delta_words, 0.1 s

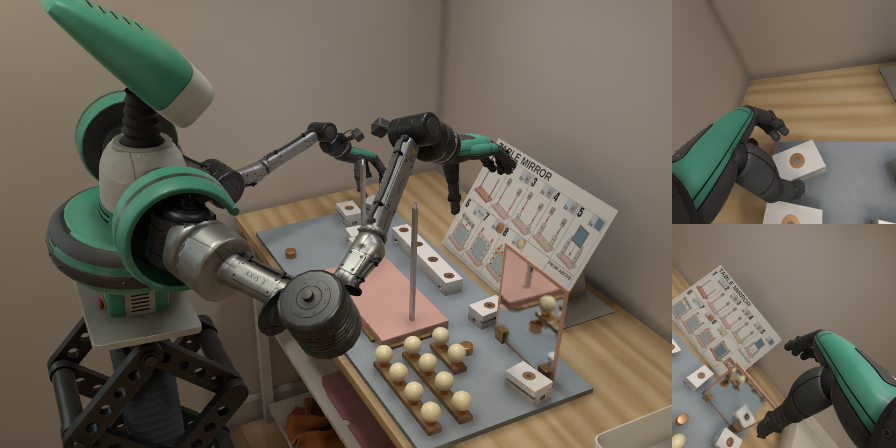R 228 610 1205, 31 94 14, 67 -32 67, 96, tips 15 -12 123, 21 106 124, 4 106 125, -13 107 122, -28 104 102. L 80 939 1858, 27 93 -24, -66 0 -75, 65, tips 15 -7 124, 24 -86 125, 6 -87 125, -10 -40 66, -22 -39 60. Base. Camera 1026, -1 49 87, 100 2 0

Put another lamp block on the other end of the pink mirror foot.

R right 0t500500500i500500500m500500500r500500500l500500500 L down 5 tipaway 0 open 1t500500500i500500500m500500500r500500500l500500500 B500500500
